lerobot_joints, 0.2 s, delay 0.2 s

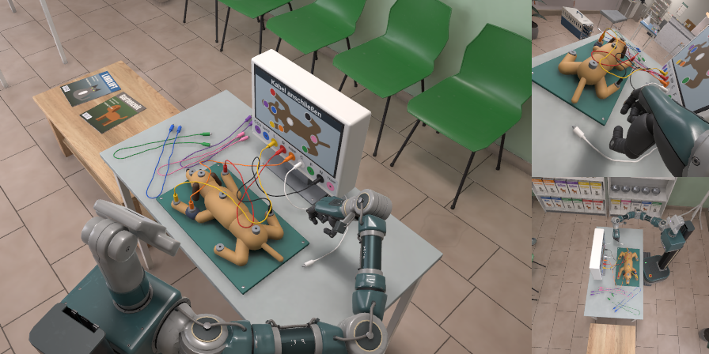R joints 73 54 -57 82 -67 83 133, 556 -206 128, -8 11 -99, 25 96 9, 13, tips 17 27 106, 18 67 108, 6 43 75, -10 40 66, -21 39 60. Torso joints 577. Base. Camera -203 -468 1209, 58 34 -74, 51 -86 0
{"j1.pos": 72.6, "j2.pos": 54.3, "j3.pos": -57.1, "j4.pos": 82.2, "j5.pos": -67.4, "j6.pos": 83.2, "j7.pos": 132.7, "grip.pos": 13, "thumb_x.pos": 17.1, "thumb_y.pos": 27.3, "thumb_z.pos": 106.2, "index_x.pos": 17.5, "index_y.pos": 66.6, "index_z.pos": 108.0, "middle_x.pos": 6.3, "middle_y.pos": 43.1, "middle_z.pos": 74.5, "ring_x.pos": -9.8, "ring_y.pos": 40.0, "ring_z.pos": 65.9, "little_x.pos": -21.0, "little_y.pos": 38.8, "little_z.pos": 59.7, "t1.pos": 576.6, "forward.pos": 0.0, "left.pos": 0.0, "turn_left.pos": 0.0}

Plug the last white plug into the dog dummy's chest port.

{"j1.pos": 69.7, "j2.pos": 54.7, "j3.pos": -59.1, "j4.pos": 77.8, "j5.pos": -63.8, "j6.pos": 84.4, "j7.pos": 143.0, "grip.pos": 13, "thumb_x.pos": 17.1, "thumb_y.pos": 27.1, "thumb_z.pos": 106.2, "index_x.pos": 17.5, "index_y.pos": 66.1, "index_z.pos": 108.0, "middle_x.pos": 6.2, "middle_y.pos": 43.0, "middle_z.pos": 74.7, "ring_x.pos": -9.8, "ring_y.pos": 40.1, "ring_z.pos": 65.9, "little_x.pos": -20.7, "little_y.pos": 38.7, "little_z.pos": 59.7, "t1.pos": 576.6, "forward.pos": 0.1, "left.pos": 0.0, "turn_left.pos": 0.0}
